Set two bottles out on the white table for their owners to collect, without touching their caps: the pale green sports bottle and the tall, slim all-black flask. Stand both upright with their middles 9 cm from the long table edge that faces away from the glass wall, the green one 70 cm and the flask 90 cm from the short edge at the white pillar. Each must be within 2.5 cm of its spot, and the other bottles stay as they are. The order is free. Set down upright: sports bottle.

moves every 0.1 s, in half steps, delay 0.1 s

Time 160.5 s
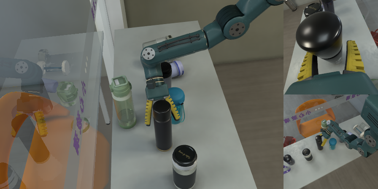C545 R499703414513561422401500484081e561636461

R500500500
hold
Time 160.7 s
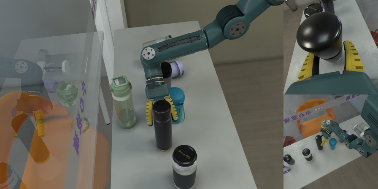C545 R499703414513561422401500484063e561636461

hold
hold
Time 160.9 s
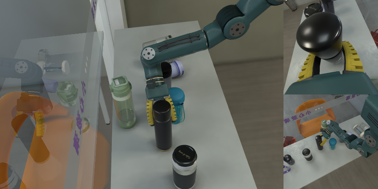C545 R499703414513561422401500484060e561636461

hold
hold
R500484500
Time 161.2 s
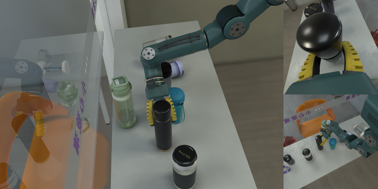C545 R499703414513561422401500484060e561636461

R500468500
R497456500
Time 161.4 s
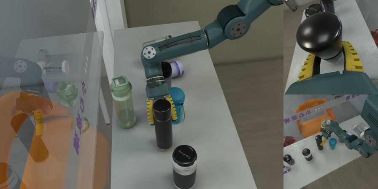C545 R499701414513562422401500484060e561636461

R497454500
R499470501
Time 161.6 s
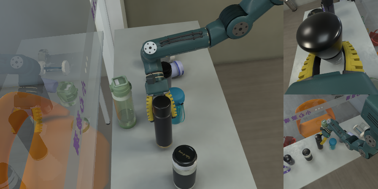C545 R499696414513562422401500484060e563636461

hold
hold
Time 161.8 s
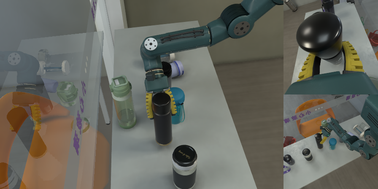C545 R499694415513562422401500484060e564635461

R525496495500502500500
R552496491500504500500
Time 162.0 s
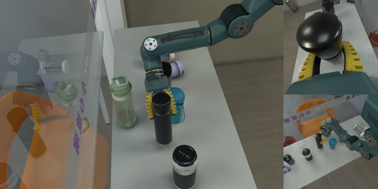C545 R499694414513562422401500484060e564635461

R581500485499506499500
R588498484497506500500
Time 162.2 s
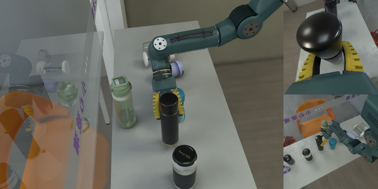C545 R507694413511562422401500486060e571637462

R595498482500506500500
R596498484499506499500
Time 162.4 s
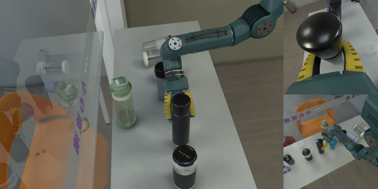C545 R517694411509562422401500489060e583639464

R595498482497506500500
R596502484499506499500
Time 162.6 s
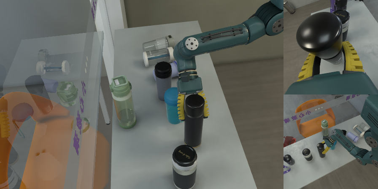C545 R528694410507562422400500491060e594639466

R595506485499508499500
R586512485499508499500
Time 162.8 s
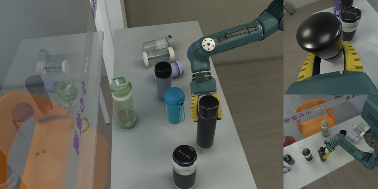C545 R539695408504562422400500494060e605637470

R558528491499504499500
R527540496
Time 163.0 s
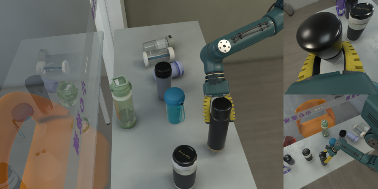C545 R548697406502562422400500497060e613635476

R507532499
R501520499500502500500
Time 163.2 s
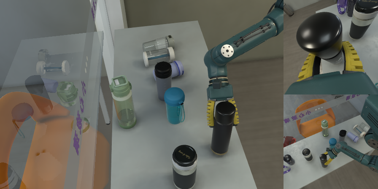C545 R550701406502561421400500497060e614635477

R499510501
hold
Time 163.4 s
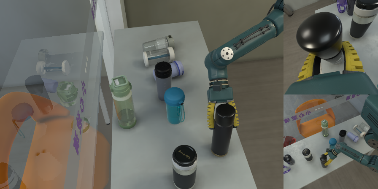C545 R550703406502561421400500498060e613636477

hold
R499498501500500500500
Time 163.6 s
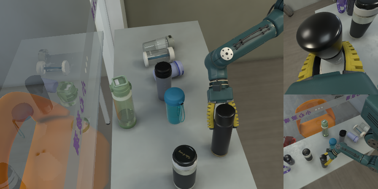C545 R550703406502561421400500498060e613636477

hold
R500498500
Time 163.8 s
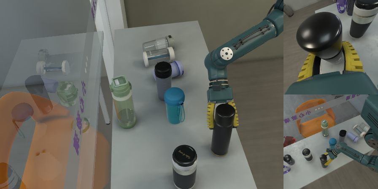C545 R550703406502561421400500498060e614636477

hold
R500500500500500500532
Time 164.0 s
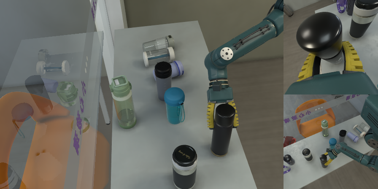C545 R550703406502561421400500498060e613636477

hold
hold
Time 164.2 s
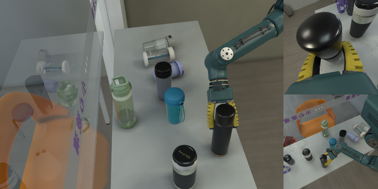C545 R550703406501561421400500498064e614636477

hold
hold
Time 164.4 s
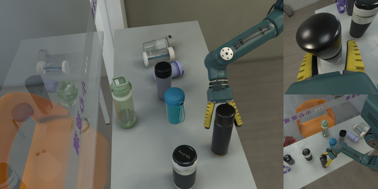C545 R550703406502561421400500498088e613636477

hold
hold
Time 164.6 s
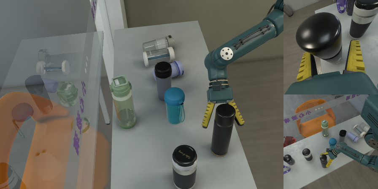C545 R550703406502561421400500498092e613636477

hold
R497484523
R493468547
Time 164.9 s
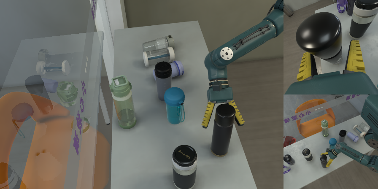C545 R550703406502561421400500498092e613636477

R478458563501504501500
R461454572500508500500
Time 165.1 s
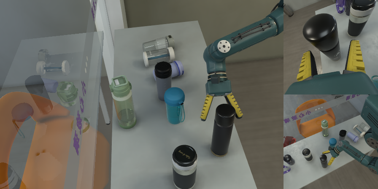C545 R549698413501561421400500499092e616635475

R444458572499512499500
R429466567500514500500
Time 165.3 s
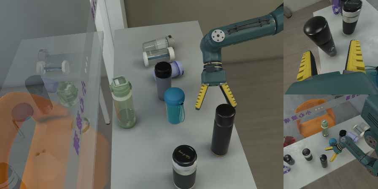C545 R544693421498561421400500503092e618634471

R417476562500516500500
R412482556499518499500
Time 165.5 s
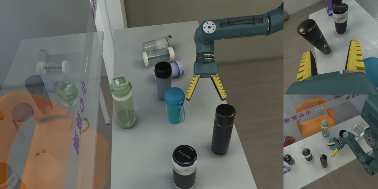C545 R535690428493561421400500509092e614635467

R409488553499520499500
R408492554499520501500
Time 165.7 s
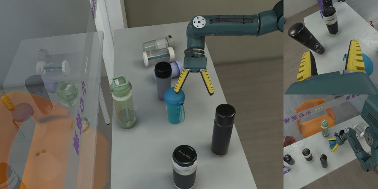C545 R525688434487560421401501516092e607636465

R409496556500518503500
R409498556501518501500
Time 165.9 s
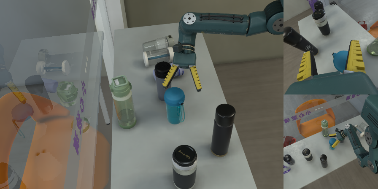C545 R515688440481559421403500523092e600637465

R412498556500518500500
R412500559500518500500
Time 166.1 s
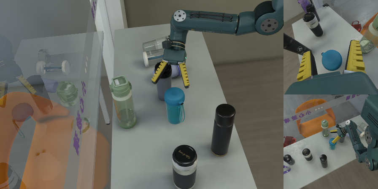C545 R505688446476559423404500529092e591638467

R412502559499520501500
R412502556499520501500
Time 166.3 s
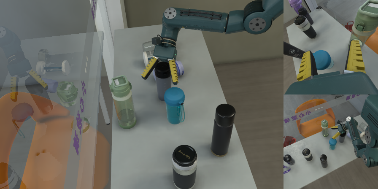C545 R495688453471558424407501536092e583638469

R415504553501520501500
R418508547501520501500
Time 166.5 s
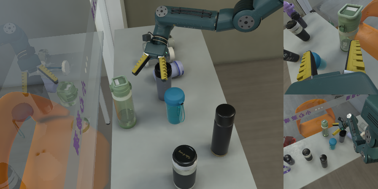C545 R485688459466557426409501542092e575637472

R436514526501514501500
R455516505501510501500
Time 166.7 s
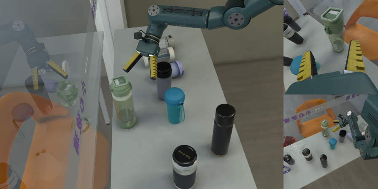C545 R476689464461557428412501548092e568635474

R479512496
hold
